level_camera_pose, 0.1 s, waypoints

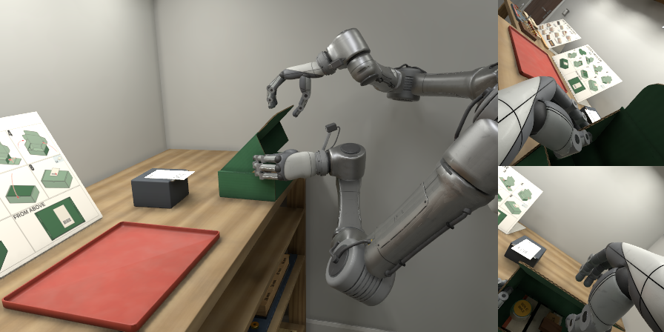R 93 143 1136, -33 94 11, -88 -35 31, 53, tips 13 17 134, 25 86 135, 6 86 135, -11 86 131. L 16 264 1037, -79 7 60, 60 0 80, 0, tips 17 -40 133, 22 -54 135, 6 -55 134, -11 -59 129. Base. Camera 1226, -1 26 97, 100 4 0
R523536534467594511412465531053t500500500i500500500m500500500r500500500 L504566509421507560560500580000t500500500i500500500m500500500r500500500 B500500500

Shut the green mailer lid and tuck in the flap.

R521528535467594510411466529053i500499500 L504566509421507560561500580001t493477490i499517492m499504498
